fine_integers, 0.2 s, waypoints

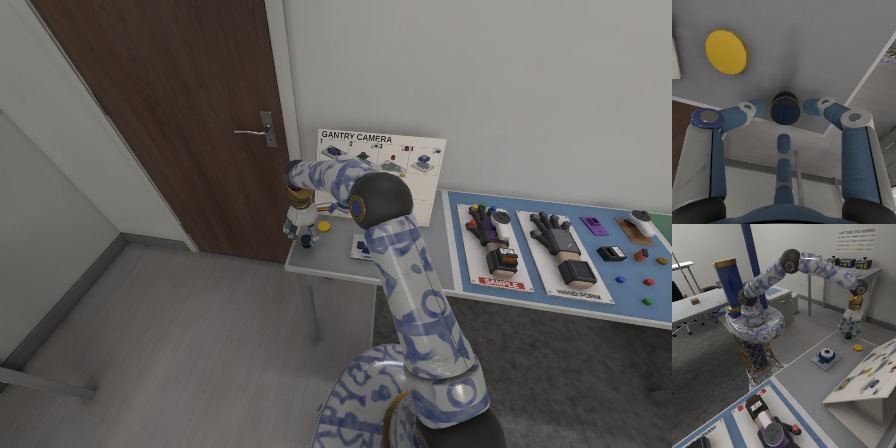R 530 344 51, 0 1 -100, -98 22 0, 50, tips 0 -33 146, 29 17 146, -29 16 146. Base. Camera 17 163 727, 65 10 -76, 15 -99 0
53037,34365,5054,-19573,24512,69,5033,0,-3330,14624,2856,1674,14623,-2874,1641,14636,0,0,0

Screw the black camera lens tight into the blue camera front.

52866,34249,3422,-19584,24518,64,4753,0,-3303,14627,2756,1574,14623,-2774,1641,14636,9,8,0
